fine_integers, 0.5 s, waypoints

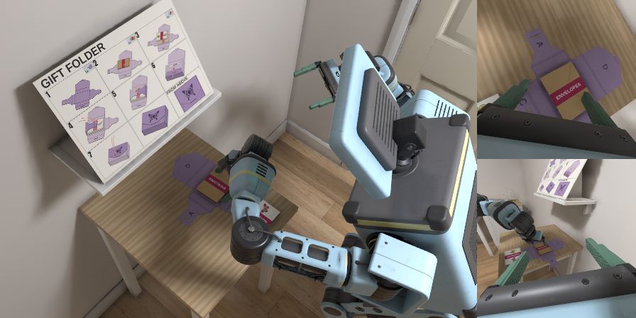R 456 -234 268, 70 69 -20, 71 -64 28, 110. L 597 75 53, 43 27 -86, 59 -81 4, 103. Base. Camera 253 774 1311, 22 -53 -82, -91 -42 2
45586,-23432,26835,-19088,-11258,-17635,11000,59734,7472,5302,-27641,-9151,-7702,10290,0,0,0

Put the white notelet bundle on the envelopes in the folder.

45581,-23438,26867,-19096,-11259,-17635,11000,56980,8620,5347,-30060,-889,-9290,10290,-8,8,0
